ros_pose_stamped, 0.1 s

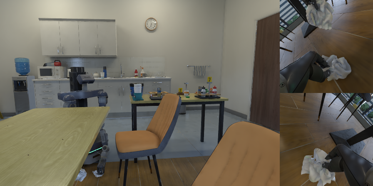R 472 -347 168, -11 6 -99, 98 -19 -12, 0, tips 15 40 126, 20 52 126, 4 50 126, -13 47 122, -27 49 110. L 429 -106 15, -7 -4 -100, -56 83 0, 0, tips 15 -39 123, 21 -52 125, 4 -57 125, -12 -51 121, -28 -53 109. Base. Camera 1750 -940 1022, -67 73 -13, 74 67 -1
right_pose: {position: {x: 0.4720, y: -0.3475, z: 0.1684}, orientation: {x: -0.771, y: -0.634, z: 0.023, w: 0.056}}
right_gripper: {position: 0.0000}
right_thumb: {thumb_x: 0.0149, thumb_y: 0.0399, thumb_z: 0.1256}
right_index: {index_x: 0.0196, index_y: 0.0518, index_z: 0.1259}
right_middle: {middle_x: 0.0038, middle_y: 0.0497, middle_z: 0.1258}
right_ring: {ring_x: -0.0128, ring_y: 0.0469, ring_z: 0.1218}
right_little: {little_x: -0.0274, little_y: 0.0486, little_z: 0.1096}
left_pose: {position: {x: 0.4292, y: -0.1060, z: 0.0152}, orientation: {x: 0.294, y: -0.955, z: 0.011, w: 0.039}}
left_gripper: {position: 0.0002}
left_thumb: {thumb_x: 0.0152, thumb_y: -0.0395, thumb_z: 0.1229}
left_index: {index_x: 0.0213, index_y: -0.0521, index_z: 0.1253}
left_middle: {middle_x: 0.0041, middle_y: -0.0573, middle_z: 0.1246}
left_ring: {ring_x: -0.0124, ring_y: -0.0510, ring_z: 0.1214}
left_little: {little_x: -0.0279, little_y: -0.0535, little_z: 0.1094}
base: {forward: 0.0000, left: 0.0000, turn_left: 0.000}

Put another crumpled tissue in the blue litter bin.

right_pose: {position: {x: 0.4718, y: -0.3474, z: 0.1685}, orientation: {x: -0.771, y: -0.634, z: 0.023, w: 0.056}}
right_thumb: {thumb_x: 0.0189, thumb_y: 0.0724, thumb_z: 0.1106}
right_index: {index_x: 0.0194, index_y: 0.0328, index_z: 0.1181}
right_middle: {middle_x: 0.0047, middle_y: 0.0414, middle_z: 0.1214}
right_ring: {ring_x: -0.0128, ring_y: 0.0473, ring_z: 0.1218}
right_little: {little_x: -0.0273, little_y: 0.0486, little_z: 0.1096}
left_pose: {position: {x: 0.4284, y: -0.1062, z: 0.0164}, orientation: {x: 0.299, y: -0.953, z: 0.011, w: 0.039}}
left_gripper: {position: 0.0000}
left_thumb: {thumb_x: 0.0182, thumb_y: -0.0628, thumb_z: 0.1121}
left_index: {index_x: 0.0193, index_y: -0.0371, index_z: 0.1183}
left_middle: {middle_x: 0.0041, middle_y: -0.0517, middle_z: 0.1222}
left_ring: {ring_x: -0.0124, ring_y: -0.0500, ring_z: 0.1214}
left_little: {little_x: -0.0279, little_y: -0.0525, little_z: 0.1094}
base: {forward: -0.0001, left: 0.0000, turn_left: 0.000}
